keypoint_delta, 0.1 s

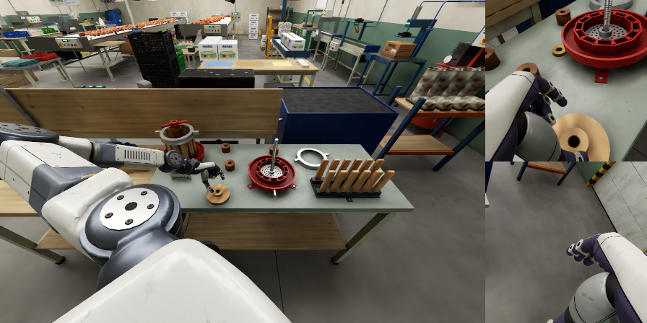R 612 100 -122, 0 100 0, 76 0 65, 96, tips 15 -12 123, 21 106 124, 4 106 125, -13 107 122, -28 104 102. L -110 567 479, 41 88 -23, -49 0 -87, 43, tips 15 -7 124, 15 -86 126, 6 -44 74, -10 -40 66, -22 -39 59. Head 50 43. Camera 648, 0 68 74, 100 0 0

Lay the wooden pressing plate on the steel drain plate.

R500500500501500501501500500 L497517497495501496501501504t500500500i500499500m500500500r500500500l500500500 E499500
